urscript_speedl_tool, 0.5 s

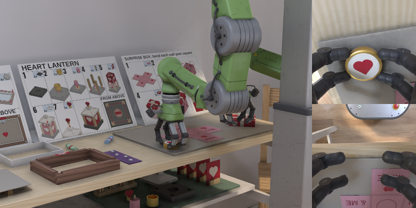R 283 439 1761, 2 100 -1, -76 0 -64, 46, tips 18 -31 131, 18 31 130, -18 31 130, -18 -31 130. L 49 490 1665, 0 100 0, -49 0 87, 34, tips 18 25 131, 18 -25 131, -18 -26 131, -18 25 131. Base. Camera 504, 0 20 98, 100 0 0

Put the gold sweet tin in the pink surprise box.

speedl(in_tool([0.000, 0.000, 0.000, 0.00, 0.00, 0.00]), a=5) # right
rq_move(162) # right
set_thumb([0.000, 0.000, 0.000]) # right
set_index([0.000, 0.000, 0.000]) # right
set_middle([0.000, 0.000, 0.000]) # right
set_ring([0.000, 0.000, 0.000]) # right
speedl(in_tool([-0.019, 0.016, -0.039, 0.00, 0.00, 0.20]), a=5) # left
rq_move(217) # left
set_thumb([0.000, -0.011, -0.003]) # left
set_index([0.000, 0.014, -0.005]) # left
set_middle([0.000, 0.011, -0.005]) # left
set_ring([0.000, -0.013, -0.004]) # left
set_base([0.000, 0.000, 0.000])
